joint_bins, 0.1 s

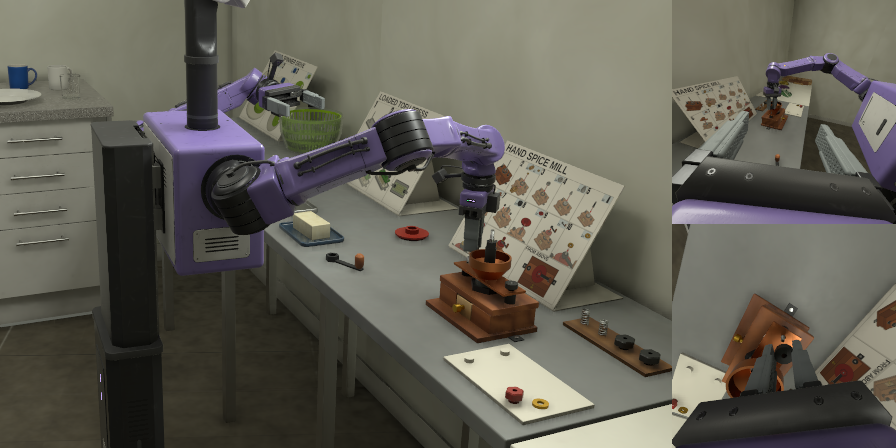R joints 119 24 52 76 97 89 -124, 589 -154 137, 0 0 -100, 69 73 0, 25. L joints 129 116 71 120 5 -84 136, 371 323 344, 31 -95 -7, -95 -30 -7, 94. Torso joints 748. Base. Camera -345 -1723 784, 35 88 -32, 93 -36 3

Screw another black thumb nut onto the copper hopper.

128 128 128 129 128 127 129 51 128 128 128 128 128 128 128 255 128 128 128 128
